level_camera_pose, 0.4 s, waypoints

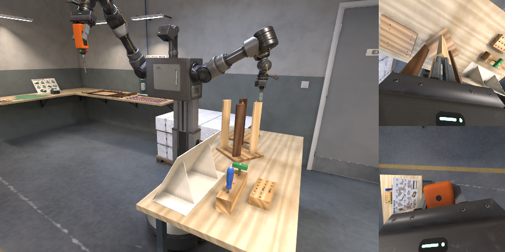R -517 -99 1061, -11 90 -42, -97 0 26, 42. L 468 234 1352, 1 100 0, -31 0 -95, 6. Base. Camera 636, 0 30 95, 100 -1 0
R371475515489590458403500526042 L617559588501600500469500405006 B500500500

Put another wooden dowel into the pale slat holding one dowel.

R371475515489590458403500526032 L617559588500600499469499405021
